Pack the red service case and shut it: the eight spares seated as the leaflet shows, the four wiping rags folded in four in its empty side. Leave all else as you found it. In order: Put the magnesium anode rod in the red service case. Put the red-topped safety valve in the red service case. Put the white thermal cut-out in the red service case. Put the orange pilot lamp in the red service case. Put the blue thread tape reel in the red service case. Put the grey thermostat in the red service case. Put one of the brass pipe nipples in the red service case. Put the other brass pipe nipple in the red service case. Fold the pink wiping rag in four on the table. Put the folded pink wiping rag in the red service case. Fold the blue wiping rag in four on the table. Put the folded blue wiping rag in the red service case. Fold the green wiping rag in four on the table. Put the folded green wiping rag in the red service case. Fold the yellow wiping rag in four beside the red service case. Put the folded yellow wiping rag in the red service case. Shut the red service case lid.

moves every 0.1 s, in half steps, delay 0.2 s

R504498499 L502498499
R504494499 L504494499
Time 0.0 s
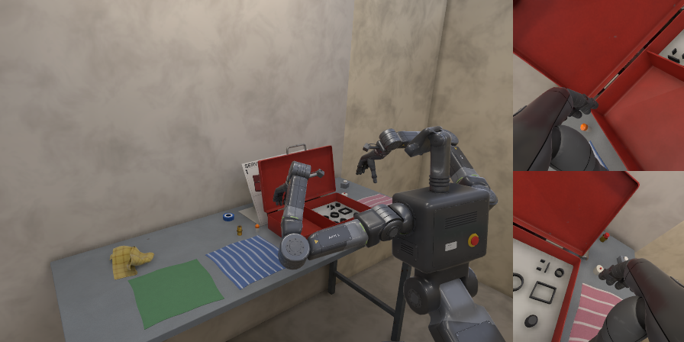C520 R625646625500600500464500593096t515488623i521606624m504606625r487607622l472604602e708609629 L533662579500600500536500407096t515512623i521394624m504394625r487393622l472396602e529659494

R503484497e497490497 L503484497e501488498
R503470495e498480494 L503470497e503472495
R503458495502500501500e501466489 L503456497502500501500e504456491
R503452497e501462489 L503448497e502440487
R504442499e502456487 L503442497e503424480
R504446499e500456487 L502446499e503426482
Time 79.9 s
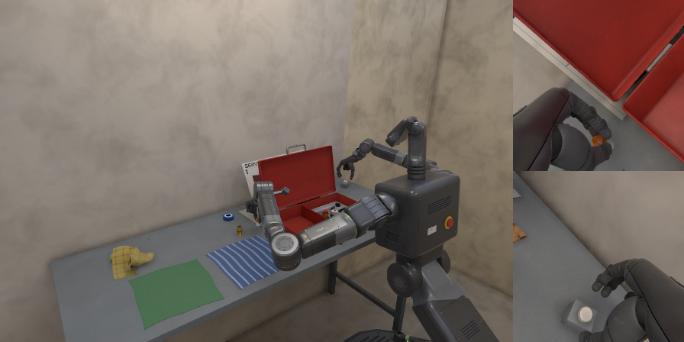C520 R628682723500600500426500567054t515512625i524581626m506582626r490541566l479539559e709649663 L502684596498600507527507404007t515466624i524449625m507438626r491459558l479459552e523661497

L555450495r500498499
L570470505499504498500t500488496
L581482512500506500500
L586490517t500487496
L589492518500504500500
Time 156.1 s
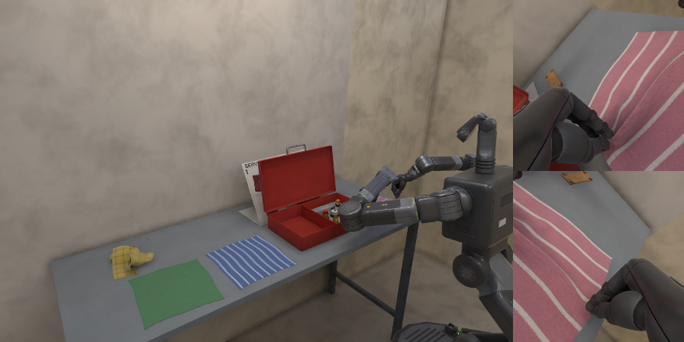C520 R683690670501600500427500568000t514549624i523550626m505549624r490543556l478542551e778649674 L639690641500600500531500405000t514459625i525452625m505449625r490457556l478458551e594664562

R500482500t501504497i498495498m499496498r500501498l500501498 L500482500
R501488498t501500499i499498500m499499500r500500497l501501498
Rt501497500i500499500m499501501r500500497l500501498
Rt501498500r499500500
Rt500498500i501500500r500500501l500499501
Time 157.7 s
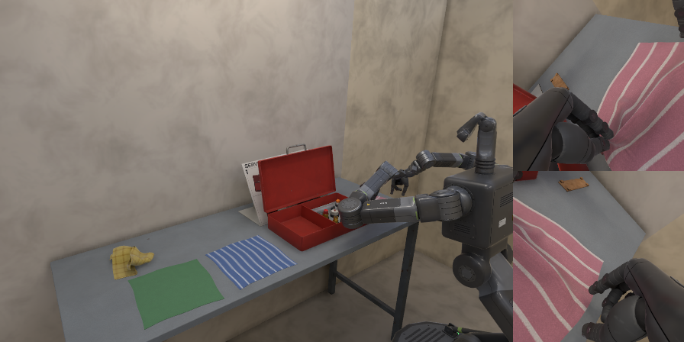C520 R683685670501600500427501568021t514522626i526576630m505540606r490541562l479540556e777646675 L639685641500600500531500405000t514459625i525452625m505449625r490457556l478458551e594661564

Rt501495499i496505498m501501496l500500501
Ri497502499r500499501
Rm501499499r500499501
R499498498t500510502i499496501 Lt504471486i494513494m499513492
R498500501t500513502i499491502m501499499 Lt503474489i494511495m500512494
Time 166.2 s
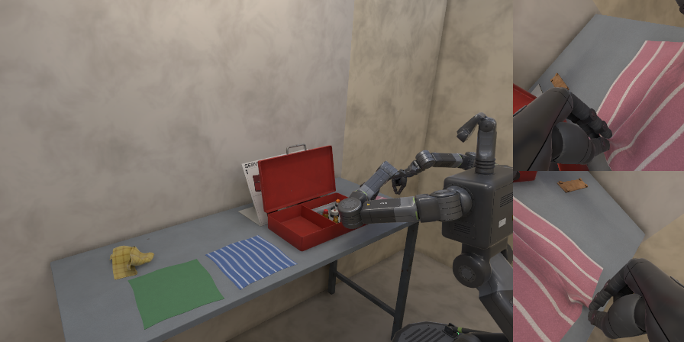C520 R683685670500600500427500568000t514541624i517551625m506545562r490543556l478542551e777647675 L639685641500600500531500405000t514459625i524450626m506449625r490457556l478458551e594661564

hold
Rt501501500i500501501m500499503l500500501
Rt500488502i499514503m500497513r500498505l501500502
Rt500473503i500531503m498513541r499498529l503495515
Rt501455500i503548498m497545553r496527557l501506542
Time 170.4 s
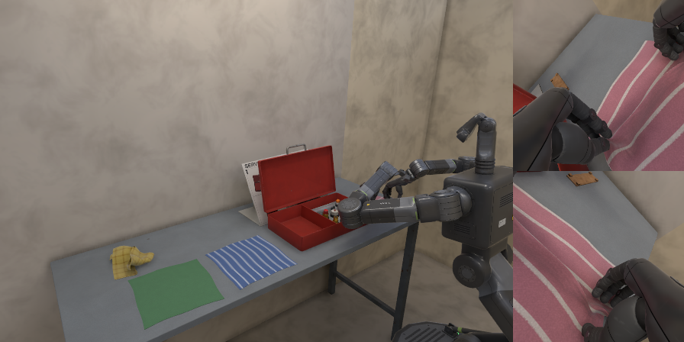C520 R676696670500600500427500568036t515522624i521572625m504572626r487573622l473575609e771652675 L639685641500600500531500405000t514459625i524450626m506449625r490457556l478458551e594661564

Rm500501500
R501504498
hold
Rm499501500
Rt500500501
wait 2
Rt501499500
Rt501501500m501500500r500499500
Rt501505500i500495500m501496500r500495500l500495500
hold
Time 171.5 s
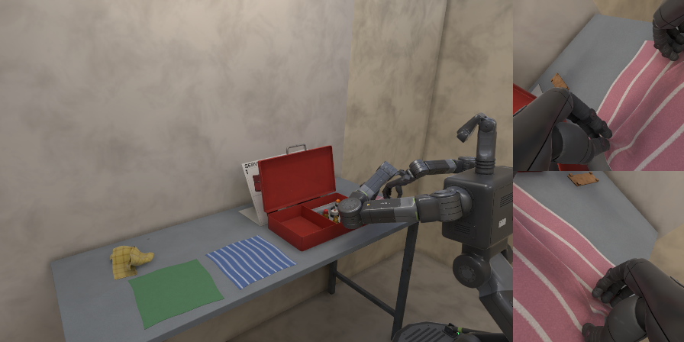C520 R676696669500600500427500568036t514522624i521572625m503573625r487573622l473575609e771652675 L639685641500600500531500405000t514459625i524450626m506449625r490457556l478458551e594661564

R502502499i500495500m500496500r500495500l500495500
Rt500505500i500495500m500496500r500495500l500495500
Rt500505500i500495500m500496500r500495500l500495500
Rt500505500i500495500m500496500r500495500l500495500
Rt500505500i500495500m500496500r500495500l500495500
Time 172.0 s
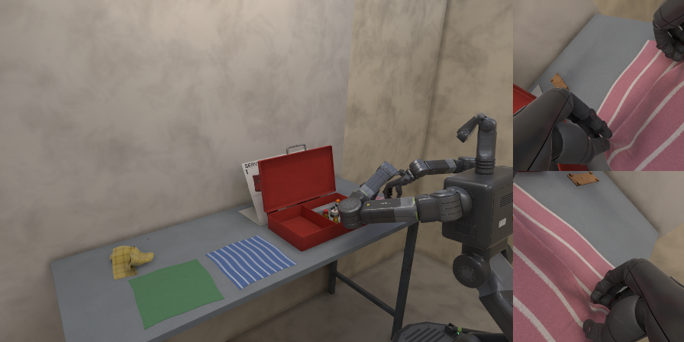C520 R676696669500600500427500568026t515526625i521566625m504568625r487566622l472569609e771652675 L639685641500600500531500405000t514459625i524450626m506449625r490457556l478458551e594661564

R501504498t500505500i500495500m500496500r500495500l500495500
Rt500505500i500495500m500496500r500495500l500495500
Rt500505500i500494500m500496501r500495500l500495500
R502504499t501506500i500494500m500496501r500495500l500495500
Rt501506500i500494500m500495500r500495500l500494500
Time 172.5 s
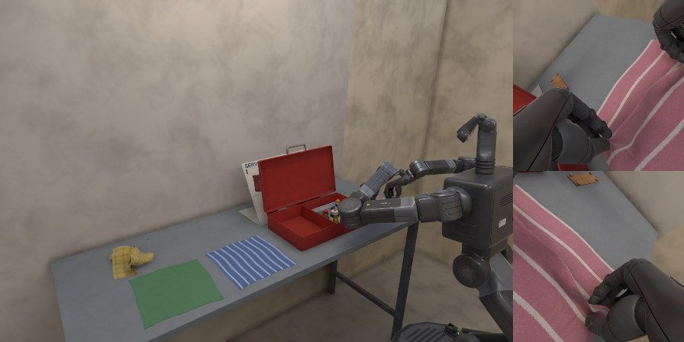C520 R676696669500600500427500568011t514534625i521558626m504561625r487558622l472560609e771652675 L639685641500600500531500405000t514459625i524450626m506449625r490457556l478458551e594661564

R502504499t500506499i500493499m500494499r500494500l500494500
Rt500507499i500493498m500494499r500494500l500494500
R502502499t500503499m500494500r500495500l501495500
hold
Ri500498499m500494499
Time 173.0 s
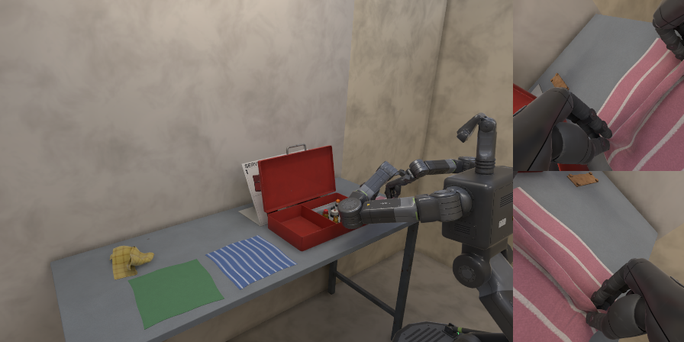C520 R676696669500600500427500568001t515537625i521552626m504555626r487549622l472551610e771652675 L639685641500600500531500405000t514459625i524450626m506449625r490457556l478458551e594661564

Rt501505498m500499499
R503504497t501514496i499495498m500498498
Rt502521492i498490496m500496497
Rt503525490i498487495m500494497
Ri499487495
hold
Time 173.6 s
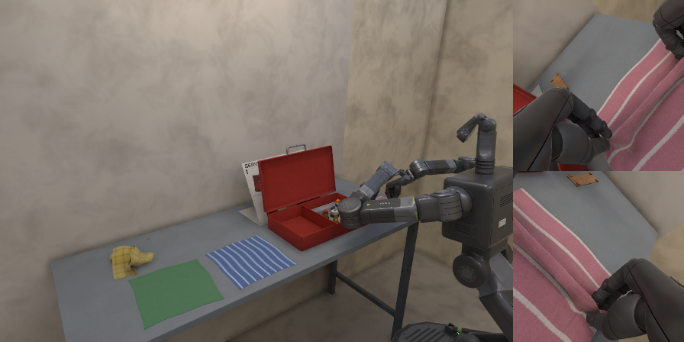C520 R676696669500600500427500568000t514538625i521552626m504552625r487547622l473549609e771652675 L639685641500600500531500405000t514459625i524450626m506449625r490457556l478458551e594661564

hold
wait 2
R501498498
R502494499
R502492499
R504484501
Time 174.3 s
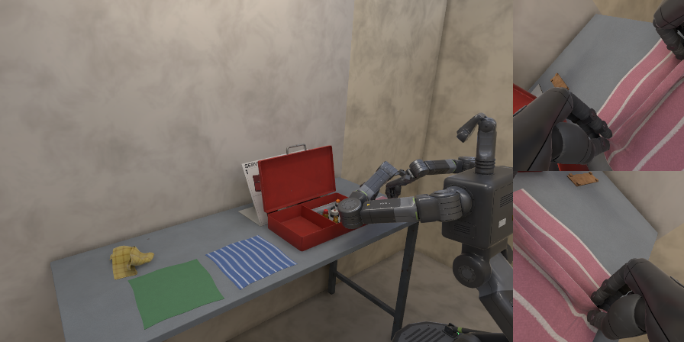C520 R676696669500600500427500568000t514540624i522552626m503551625r487547622l473549609e771652675 L639685641500600500531500405000t514459625i524450626m506449625r490457556l478458551e594661564

R506478498
R508474500499500498500
R510476497
R510476499
R512476499
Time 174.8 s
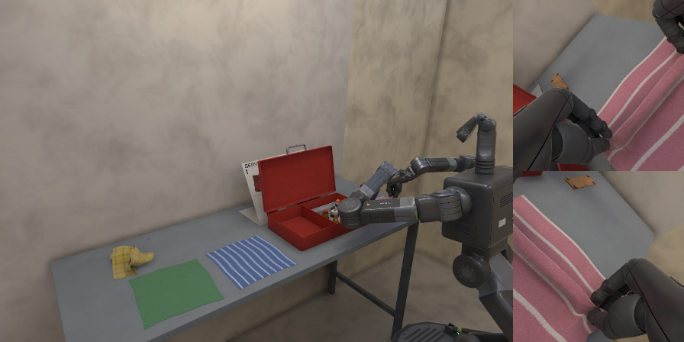C520 R677692670501600500427501568000t514540624i522552626m503551625r487547622l473549609e771650675 L639685641500600500531500405000t514459625i524450626m506449625r490457556l478458551e594661564

R514476498
R514476498
R512480499
R508486500
hold
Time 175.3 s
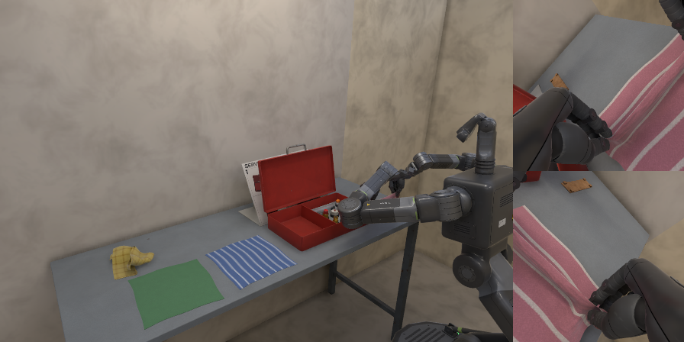C520 R680686669500600500427501568000t514540624i522552626m503551625r487547622l473549609e773648675 L639685641500600500531500405000t514459625i524449626m506449625r490457556l478458551e594661564

L497500497
R502498501
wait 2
R502486499502500499500 L498486499
R502474499 L498474499
R500460500 L498460501
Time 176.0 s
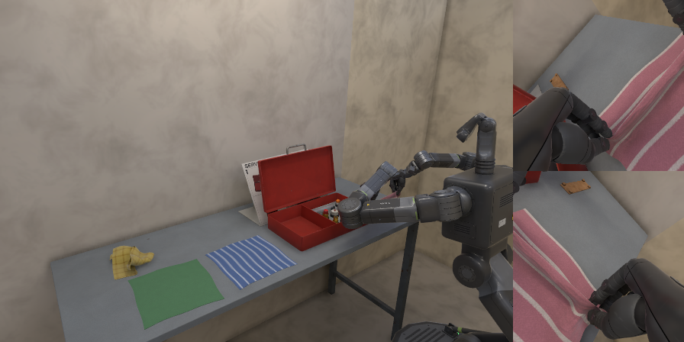C520 R681685669501600500427501568000t514540624i522552626m503551625r487547622l473549609e774647675 L639685641500600500531500405000t514459625i524449626m506449625r490457556l478458551e594661564

R499454502 L497456503498498501500
R498448507501500502500 L494450508
R495450510e496472501 L493452510
R492452515 L489452514
R489454520 L487454518
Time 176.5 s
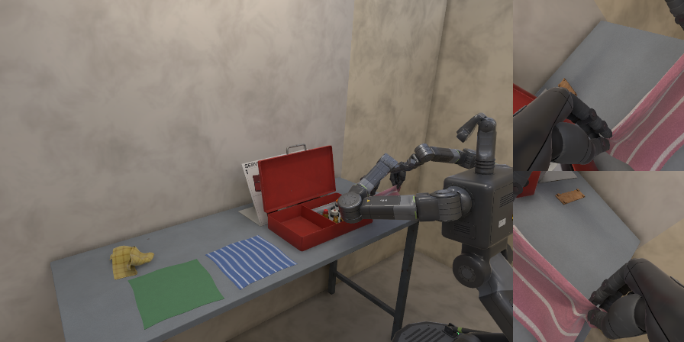C520 R680675670500600500427500568000t514540624i522552626m503551625r487547622l473549609e773643676 L638675643500600500532500405000t514459625i524449626m506449625r490457556l478458551e594657568

R486462525 L484462523
R483468528 L481470528
R480478533 L478480531
R478484538 L475486534
R474490541 L473492537
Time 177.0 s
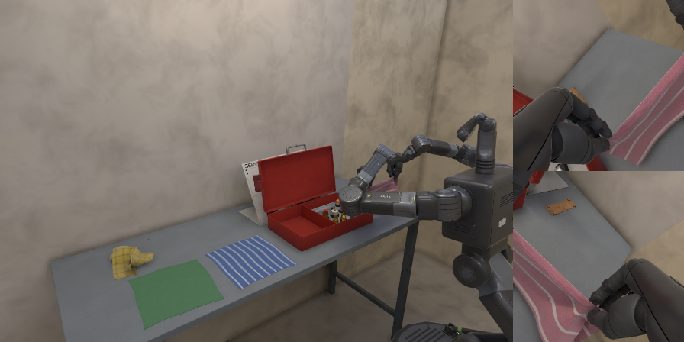C520 R676666675500600500427500568000t514540624i522552626m503551625r487547622l473549609e770638676 L635667649500600499532499405000t514459625i524449626m506449625r490457556l478458551e595652572

R474494541 L472494539
R475496543 L472496539
R475496543 L472496539
R473496543 L472496539
R474496541e475494501 L472496539
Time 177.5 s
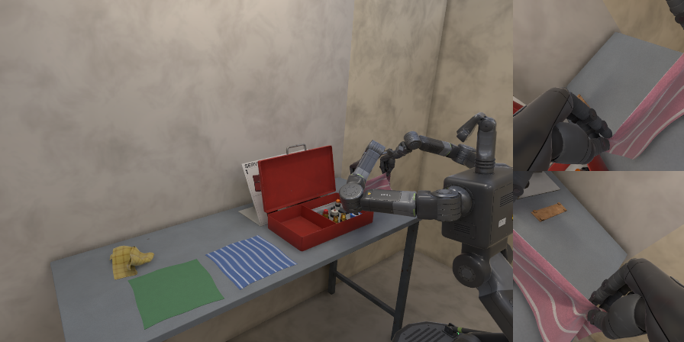C520 R670665686500600500427500568000t514540624i522552626m503551625r487547622l473549609e765638676 L629665659500600499532499405000t514459625i524449626m506449625r490457556l478458551e597650575

R478498533 L478496531e506492513
R486496525 L483498522e505492509
R493496512 L490496509
hold
hold
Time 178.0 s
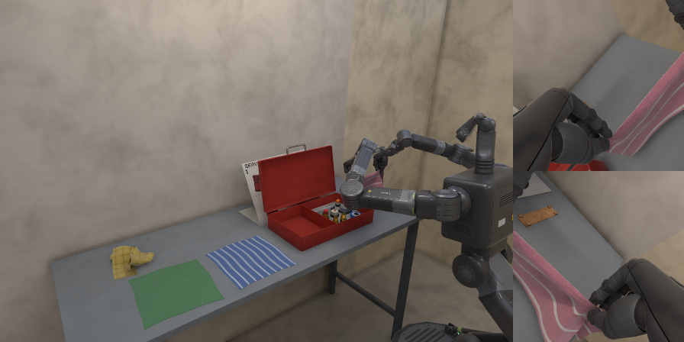C520 R665664694500600500427500568000t514540624i522552626m503551625r487547622l473549609e759637677 L623665667500600499532499405000t514459625i524449626m506449625r490457556l478458551e599648579

hold
hold
hold
hold
hold
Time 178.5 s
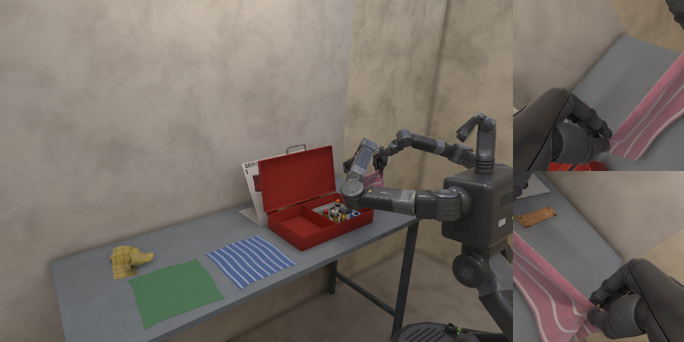C520 R664664694500600500427500568000t514540624i522552626m503551625r487547622l473549609e759636676 L623665667500600499532500405000t514459625i524449626m506449625r490457556l478458551e599648579

hold
hold
hold
hold
hold
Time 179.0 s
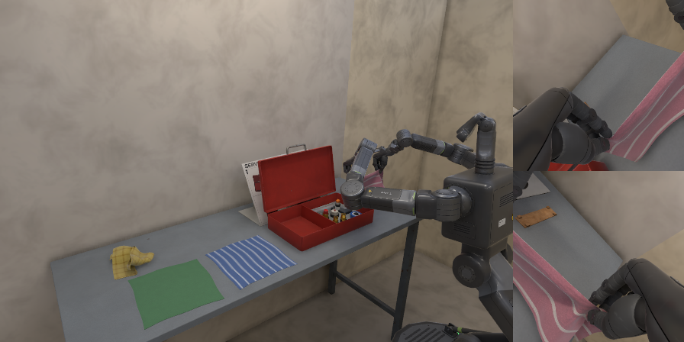C520 R664664694500600500427500568000t514540624i522552626m503551625r487547622l473549609e759636676 L623665667500600500532500405000t514459625i524449626m506449625r490457556l478458551e599648579

hold
hold
hold
hold
hold
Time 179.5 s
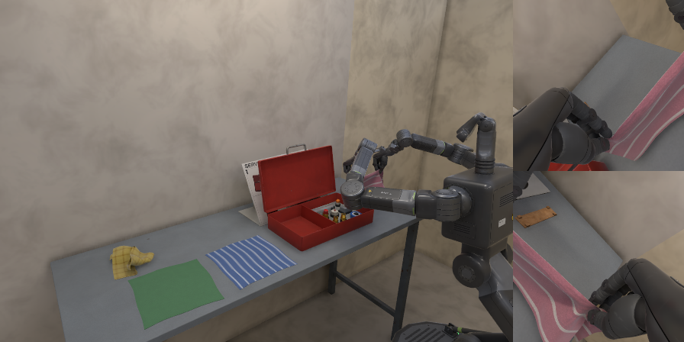C520 R664664694500600500427500568000t514540624i522552626m503551625r487547622l473549609e759636676 L623665667500600500532500405000t514459625i524449626m506449625r490457556l478458551e599648579

hold
hold
hold
R504508493502500499500 L502508491502500501500
R506518486502500501500 L506518486505500503500
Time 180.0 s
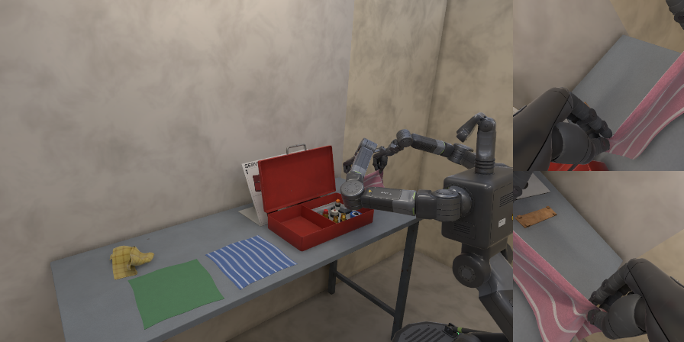C520 R664664694500600500427500568000t514540624i522552626m503551625r487547622l473549609e759636676 L623665667500600500532500405000t514459625i524449626m506449625r490457556l478458551e599648579

R510526476505500503500 L510526476505500503500
R512528471506500505500 L512526469505500503500
R519524465506500505500 L518522463506500505500
R522520460505500503500 L522518460507500504500
R524514460507500502500 L524514460506502505500
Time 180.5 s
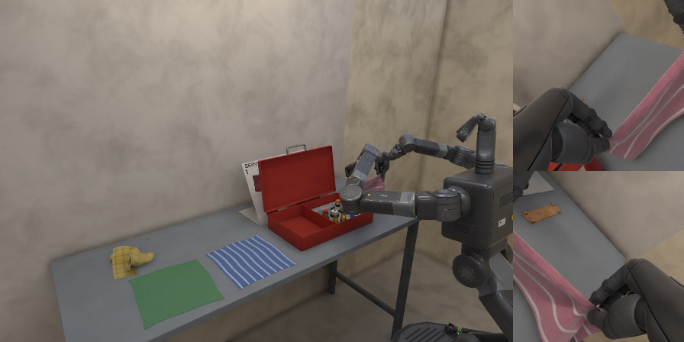C520 R666669690498600503427496568000t514540624i522552626m503551625r487547622l473549609e762639677 L625670663498600503532504405000t514459625i524449626m506449625r490457556l478458551e597652575

R523514458507500502500 L523514458505500503500
R524516460505500503500 L524516460505500503500
R522520462503500503500 L522520462505500503500
R521524465503500503500 L521524465
R520528467 L520528467501500502500e494512481
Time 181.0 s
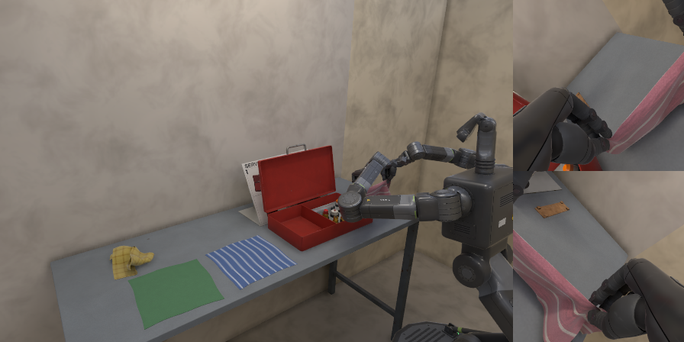C520 R671674680495600509427491567000t514540624i522552626m503551625r487547622l473549609e768642676 L631674653495599509532510406000t514459625i524449626m506449625r490457556l478458551e594657569

R520530467502500501500 L520530467501500502500
R520532469 L518530468502500501500
R520532469502500501500e514512498 L518532468502500501500
R520530469 L518532470
R520530469502500501500 L520530469502500501500
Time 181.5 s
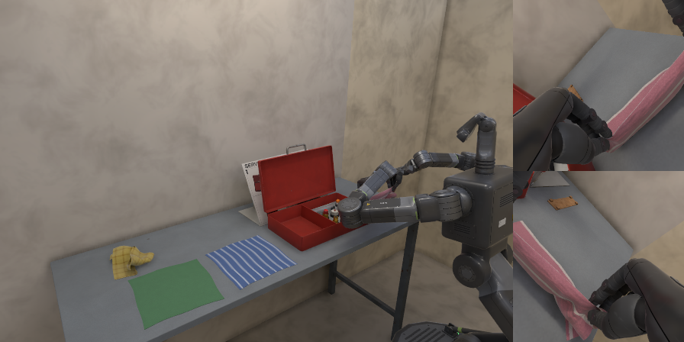C520 R676682672493599511427488567000t514540624i522552626m503551625r487547622l473549609e772647676 L635682646493599511532512406000t514459625i524449626m506449625r490457556l478458551e593661564

R520530467 L520530467
R520530467502500501500 L520530467501500502500
R520530467 L518530468501500502500
R522528467 L520526467
R522524467 L522524467
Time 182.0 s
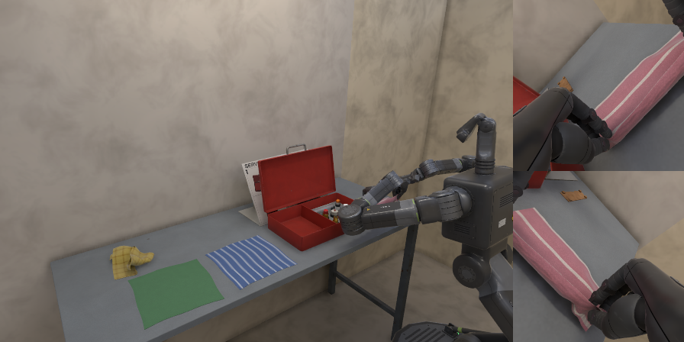C520 R681690665492599513427486567000t514540624i522552626m503551625r487547622l473549609e775651675 L640690638492599512531514406000t514459625i524449626m506449625r490457556l478458551e593666559

R519516472 L519518472501500502500e501506489
R515512479 L512512478e500502492
L507504488
hold
hold
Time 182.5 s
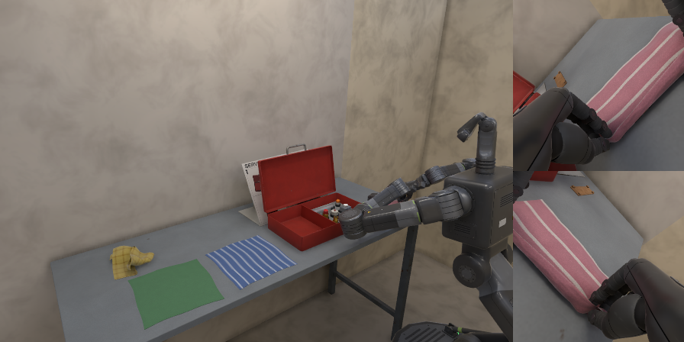C520 R685694659492599513427485567000t514541624i522552626m503551625r487547622l473549609e776654674 L644695632491599513531515406000t514459625i524450626m506449625r490457556l478458551e594669556

L499498498
hold
R501498498 B496500500
R501498498 B483500500
B467500500
R507492490502500501500 B455499500
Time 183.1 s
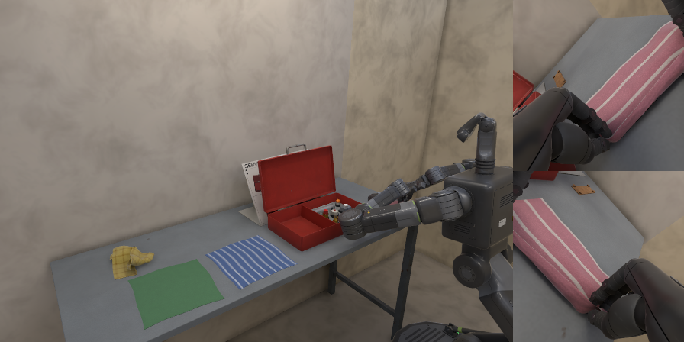C520 R685695658492599512427486567000t514541624i522552626m503551625r487547622l473549609e777655673 L644695632492599513531515406000t514459625i524450626m506449625r490457556l478458551e594669556

B452499499
R502498499 B459500499
B473500500
hold
hold
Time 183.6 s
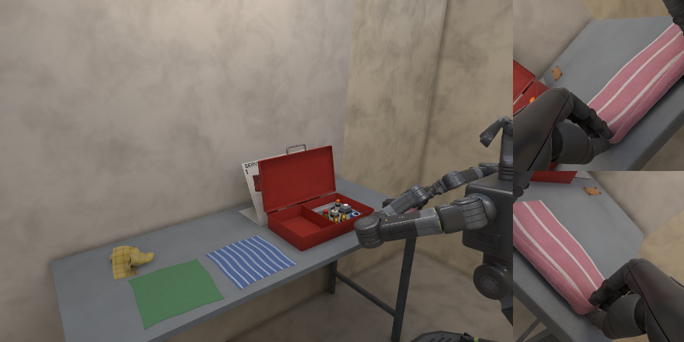C520 R698694640492599514428485567000t514541624i522552626m503551625r487547622l473549609e788655656 L657694613491599514531516406000t514459625i524450626m506449625r490457556l478458551e605669539

hold
hold
hold
hold
hold
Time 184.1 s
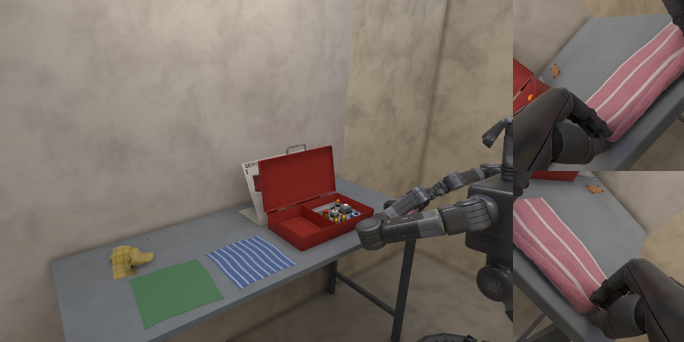C520 R697695640492599513427486567000t514540624i522552626m503551625r487547622l473549609e789655655 L656695613492599513531515406000t514459625i524450626m506449625r490457556l478458551e606669537

hold
hold
hold
hold
R501482498498500499500 L503482497498500499500
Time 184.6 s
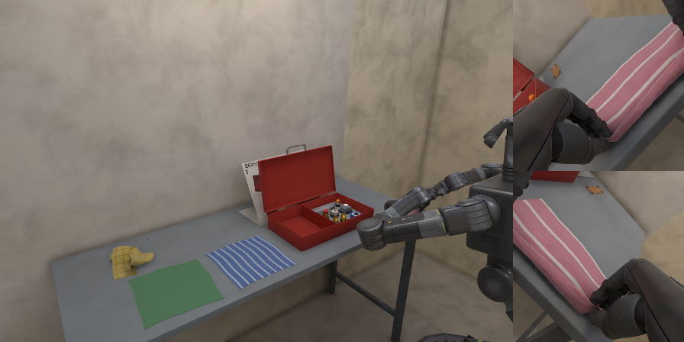C520 R698695639492599513428485567000t514541624i522552626m503551625r487547622l473549609e789655654 L657695612491599513531515406000t514459625i524450626m506449625r490457556l478458551e606669537

R503466495495500497500 L503466495495500497500
R503446495493500496500 L503446495494500495500
R504438493492500494500 L502438493492500494500
R504432493492500494500 L504432493492500494500
R504432493492500494500 L504432493490500495500
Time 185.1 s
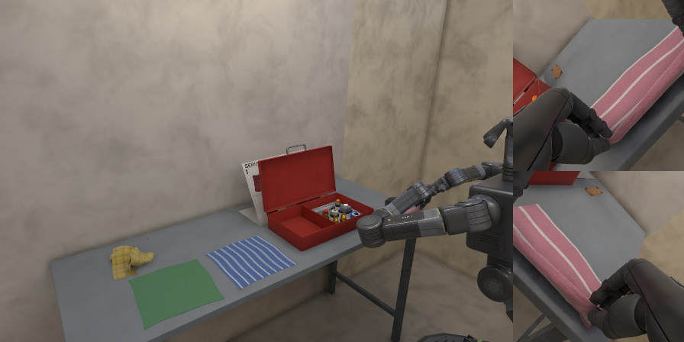C520 R698689638494599510427488568000t514541624i522552626m503551625r487547622l473549609e788652655 L657690612493599510532512406000t514459625i524450626m506449625r490457556l478458551e606667539

R504432493490498495500e491454505 L504432493490500495500e497448526
R504434493490498495500 L504434493490500495500e490430517
R502444493493500496500 L505444494493500496500e490434509
R503460495495500497500 L503460495495500497500e495452506
R501478498 Le496476501
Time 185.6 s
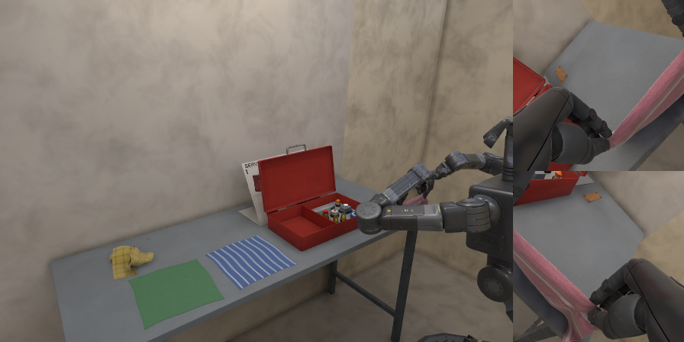C520 R699673637498600502426497568000t514541624i522552626m503551625r487547622l473549609e786641656 L658673610498600502532503405000t514459625i524450626m506449625r490457556l478458551e605655545

L501492498
R501498498
hold
hold
hold
